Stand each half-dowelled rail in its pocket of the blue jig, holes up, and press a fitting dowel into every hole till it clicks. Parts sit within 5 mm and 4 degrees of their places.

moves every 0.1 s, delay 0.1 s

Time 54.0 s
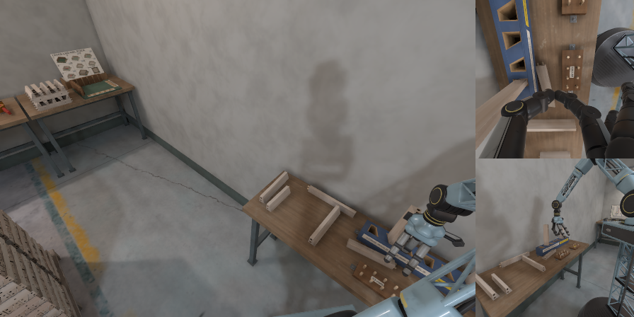C540 R671700359500600500422500437000t500489676i530619661m500508678r470615665e636544293

R532487484499535500500t500503499i500493505m500495498r500502498
R530488482499536500500i500494504
R528489482499537499500t500502499
R526491481499537499500
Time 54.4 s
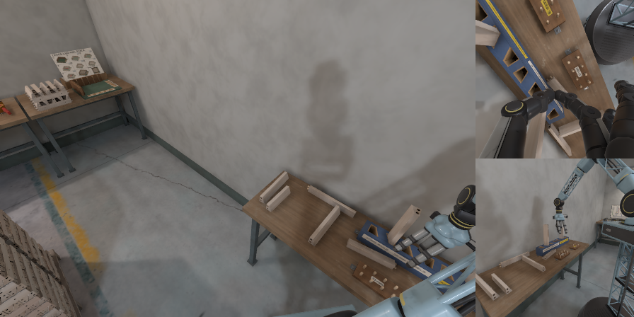C540 R685694351499600500401499489000t500488676i530611667m500508678r470612668e634541291

R525491481499536499500i500499501r500505496
R524491479499536500500m500496498
R525492478500536500500
R524493478500536500500
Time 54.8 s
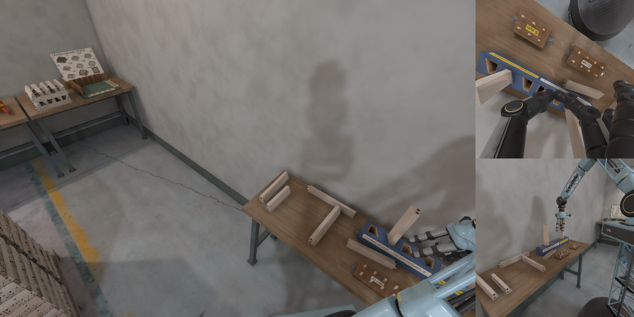C540 R694691344499600500406499534000t500488676i530611668m500508678r470612668e633540292

R524494478499536499500
R523493479499536499500
R522494479499536500500
R523493479499536500500
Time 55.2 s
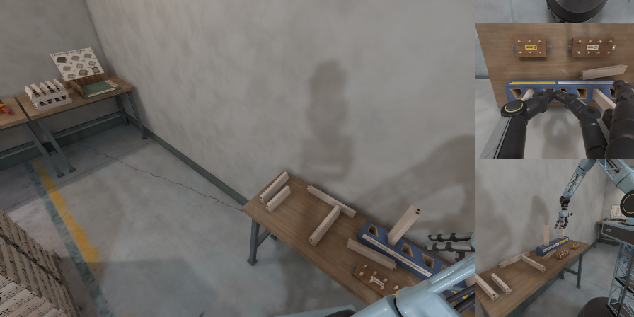C540 R704688335500600500435500576000t500488676i530611668m500508678r470612668e632540292

R523493479499536500500t500502498
R524493479499536499500
R524494478499536499500
R524493479500536499500t500502499m500497498
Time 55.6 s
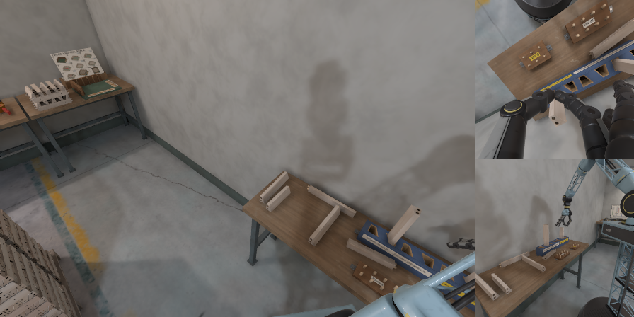C540 R715685325500600500488500599000t500488675i530611668m500507678r470612667e633541294

R524493479500536500500
R525493478499536500500t500502499
R525493478499536500500m500497499
R524494479499536500500
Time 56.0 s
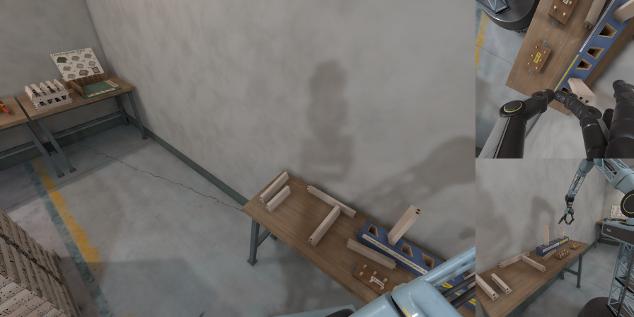C540 R725682316499600500539500592000t500488675i530611668m500508677r470612667e635544296

R524493479500536499500
R524493481499536499500
R523494483499536500500
R521494488499536500500
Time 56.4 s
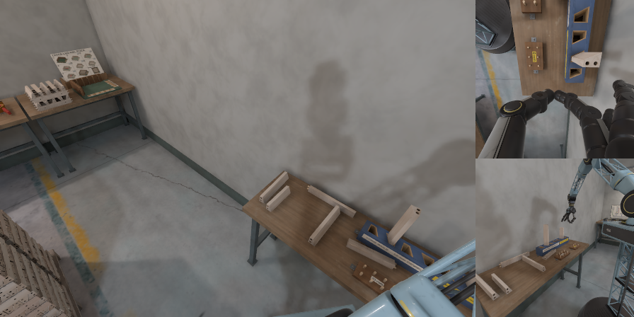C540 R733680309499600500576500566000t500488675i530611668m500508678r470612667e637547298

R519494493500537499500
R516494499500537499500
R514494505499536499500
R511495513499536500500
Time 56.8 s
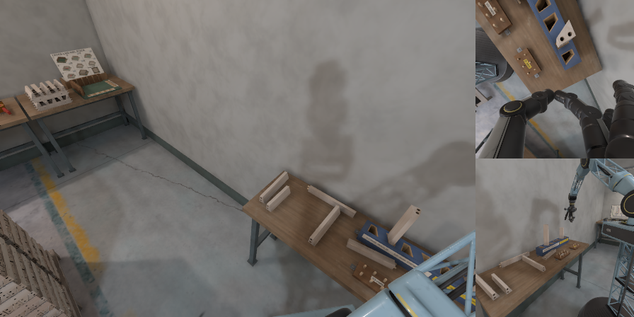C540 R741677308500600500599500512000t500488675i530611668m500508678r470612667e640553304

R508496520499536500500
R504495526500536499500
R501496529500532499500
R499497525500526499500
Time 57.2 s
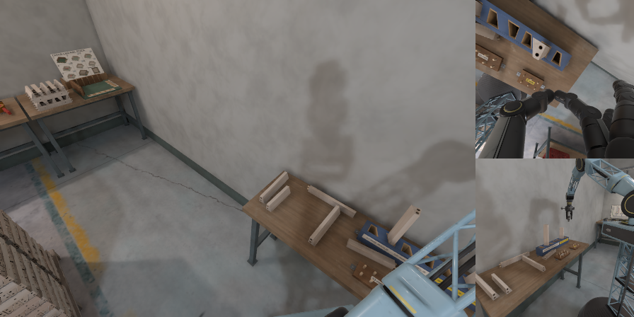C540 R744675317500600500593500463000t500488675i530611668m500508678r470612667e639557313

R499501517500517500500
R499507507500509500500
R499511502500503500500
R499509500
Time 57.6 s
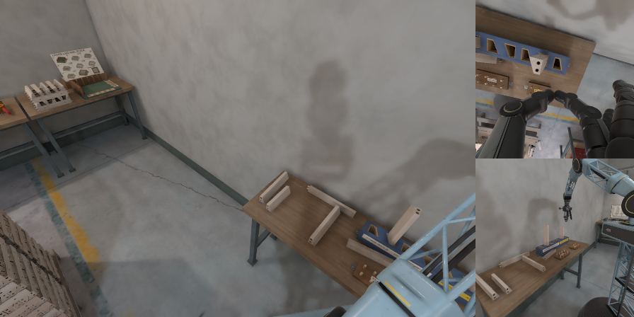C540 R743677321500600500586500448000t500488675i530611668m500508678r470612667e639559317

R499505500
R499502499
hold
hold
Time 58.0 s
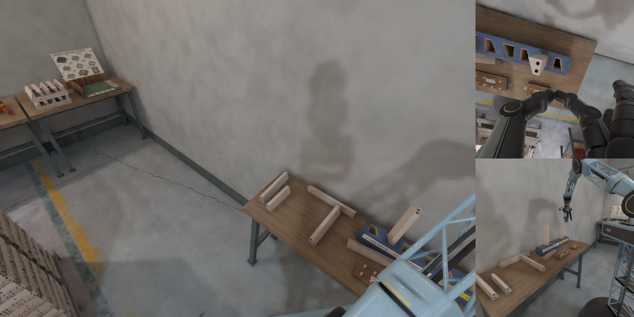C540 R743679321500600500586500448000t500488675i530611668m500508678r470612667e639560317

R493502504500503500500r500505496
R484506509499507499500t500496500i500502498m500503500
R468513518498512497500t500481501i500508494m500519501
R456518524497517496500t500474501i500513490m500532501r500512490
R446521528497521496500t500471500i500512491m500531500
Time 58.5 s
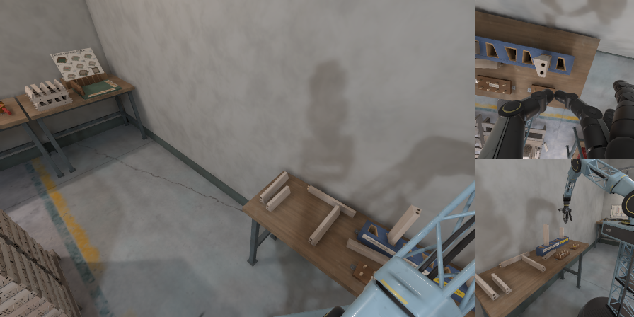C540 R734683326502600499579498438013t500480676i530615665m500516678r470613667e631556324

R442523531497522495500t500481500r500509492
R442523531498522495500m500508499r500508493
R443523531498522495500i500501499r500505496
R444522530498522495500
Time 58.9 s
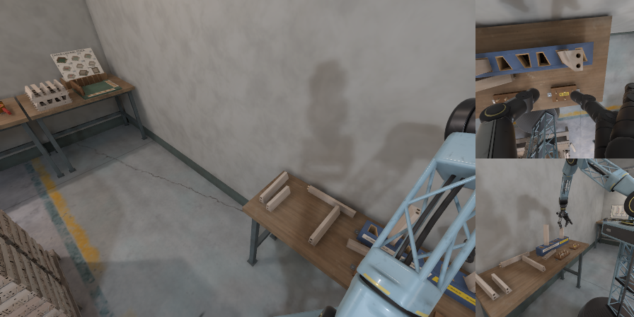C540 R715691337507600495559492419060t500458676i530624657m500541678r470620661e618552335

R444523531498522494500
R445522530498521494500t500501500m500499500
R446522529499520494500
R448522530500520494500
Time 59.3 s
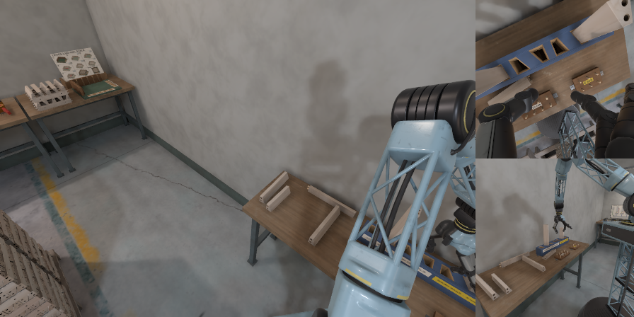C540 R692700349513599490530487405061t500457676i530625657m500541678r470624657e599553351

R448522532500521494500
R449522534500521494500
R450523536500520493500
R453523536500520493500
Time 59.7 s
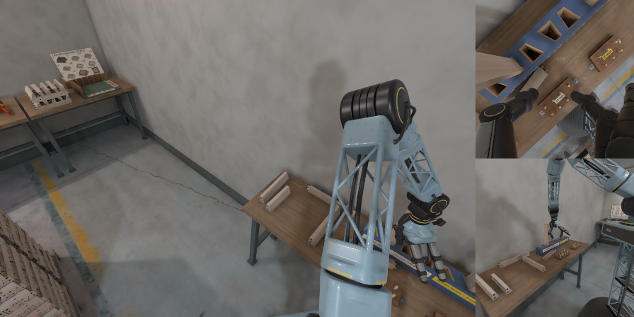C540 R669711364518597486495487401060t500457676i530625657m500541678r470624657e572563368

R454524539501520493500
R456527542501520492500
R459530545501520492500
R465531544501520492500
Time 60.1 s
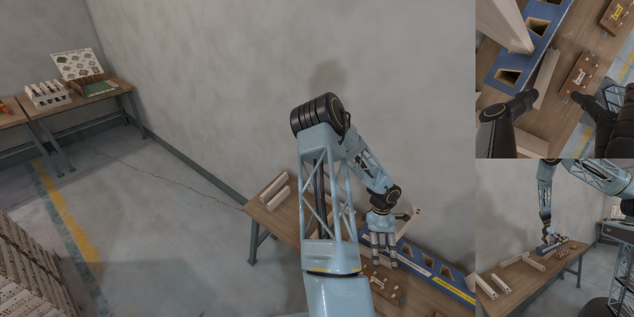C540 R650721380523595481466490407060t500457676i530625657m500541678r470624657e546580380

R476528537502517493500
R486523526502512494500
R493519514501507497500
R496516506
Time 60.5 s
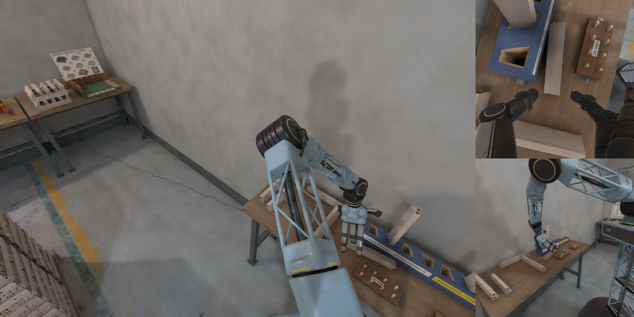C540 R641732394527593477446496416060t500457676i530625657m500541678r470624657e533597385

R499512501
R499507500
R499502499501500500500
hold
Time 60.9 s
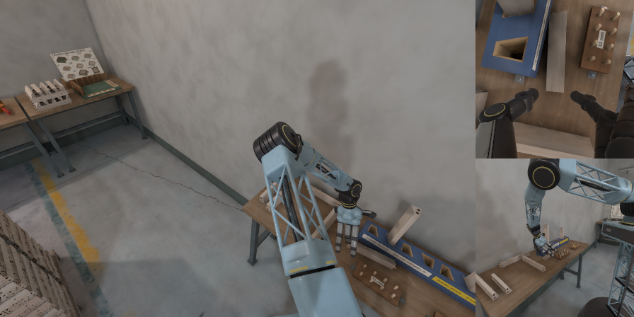C540 R640736395527593477445496417060t500457676i530625657m500541678r470624657e534600386

hold
hold
R502503499503500504500
R505506496505500508500
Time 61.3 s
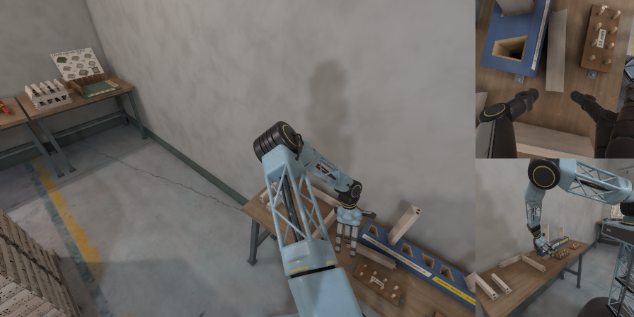C540 R640736395527594477444496417060t500457676i530625657m500541678r470624657e534599386

R508508494507500511500
R507510495507500511500
R505515496505500508500
R504520496503500504500t500502500m500498500
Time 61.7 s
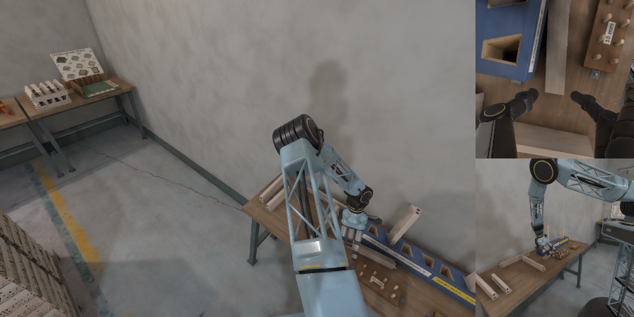C540 R642739393515598485445496417060t500457676i530625657m500541678r470624657e550592385

R502520497t500505500m500495500
R502515498t500505500
R501512498t500505500m500495500
R501510498t500505500m500495500
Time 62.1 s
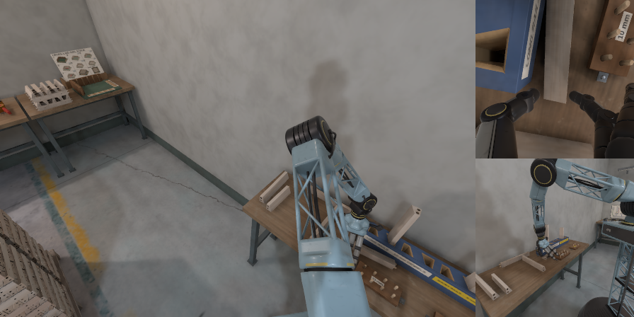C540 R643747392512598487445496416052t500461676i530625657m500537678r470624657e558595385

Rt500505500m500495500
R500503499t500505500m500495500
Rt500505500m500495500
Rt500505500m500495500
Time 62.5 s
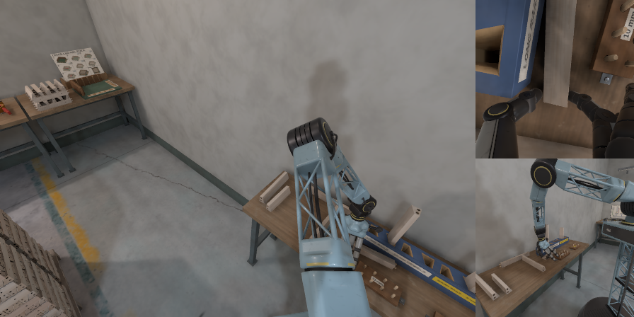C540 R644749392512599488445497416043t500465676i530625657m500531678r470624657e559595385

Rt500505500m500501500
Rt500501500m500499500
Rt500512497i500497503m500482495r500498502
Rt500523492i500493506m500465486r500494505
R499502498t500530489m500458481r500493506
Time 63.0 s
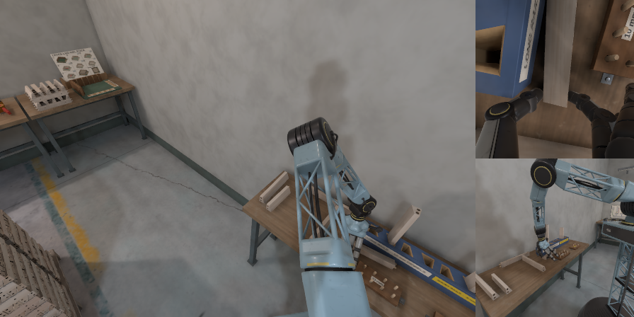C540 R644749392513599489445497416040t500466676i530625657m500529678r470624657e559595385

R499500498t500524492i500492506m500467486r500492506
R499498498t500521493i500492506m500471488r500492506
R500492499t500519494i500492506m500474490r500492506
R500484500t500517495i500492505m500476492r500492505
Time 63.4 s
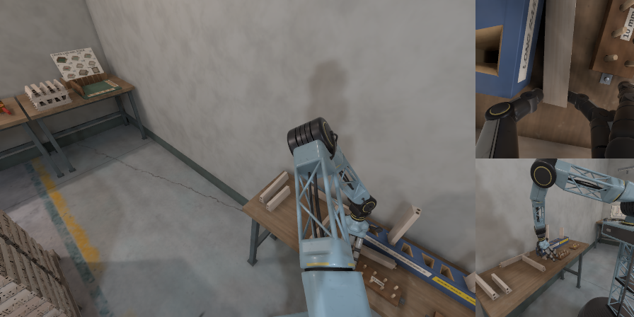C540 R644748392512599488445496416036t500468675i530614665m500527678r470614665e559594385

R501468500500499500500t500514497i500492505m500481494r500492505
R501454500t500508498i500492505m500489497r500492505
R502446499500498500500t500509498i500492505m500487496r500492505
R502445498t500511497i500492505m500486495r500492504
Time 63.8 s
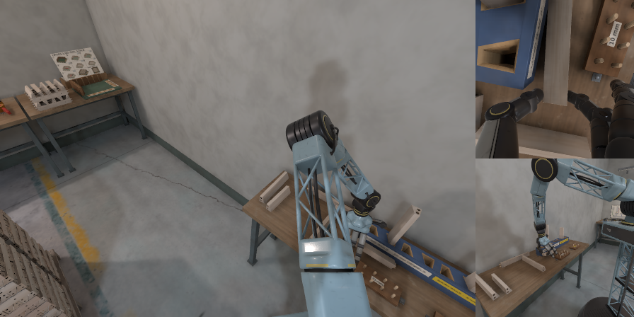C540 R644734392512599489446497416038t500467676i530605671m500528678r470605671e555583381

R504445498500499500500i500494503m500483495r500495503
R504445497500499499500t500513497i500497501m500482494r500497501
R506452496501499499500m500481494r500497501
R507460494i500498501r500498501
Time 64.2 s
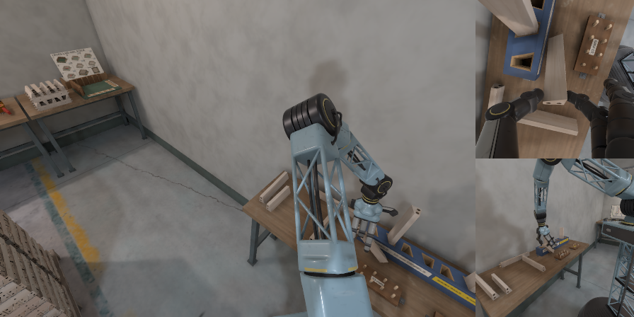C540 R645715390513599490448498415037t500467676i530598675m500528678r470599675e551571376

R513472485501500500500t500510498i500497501m500488497r500497501
R518480476t500507499m500493499
R522487469501500501500t500496503i500528481m500509506r500528481
R514492480t500498503m500508506
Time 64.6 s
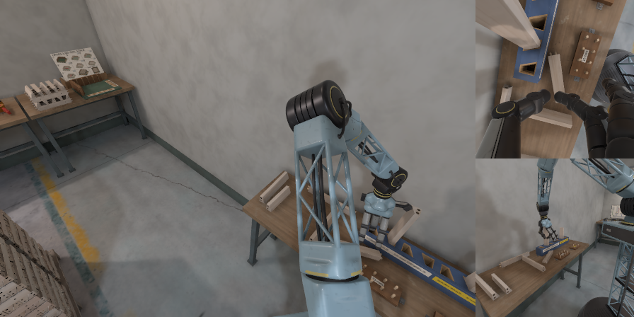C540 R650702385514599491448500414003t500481673i530595676m500508672r470595676e553562370

R505498492t500499503m500505505
Rt500502501m500498501
R500500500500500500500t500504500m500495500
Rt500505500m500495500
